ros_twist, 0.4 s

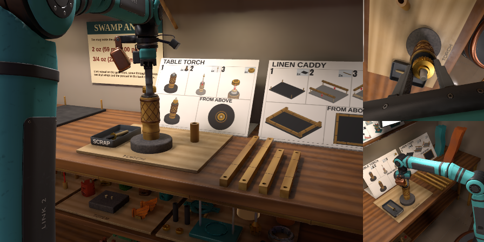R 736 -16 204, 0 0 -100, -96 -29 0, 42. Camera -226 -294 364, 95 18 -26, 18 -98 -2

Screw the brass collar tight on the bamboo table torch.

twist: {linear: {x: 0.000, y: 0.000, z: 0.001}, angular: {x: 0.00, y: 0.00, z: -0.22}}
gripper: {position: 0.031}
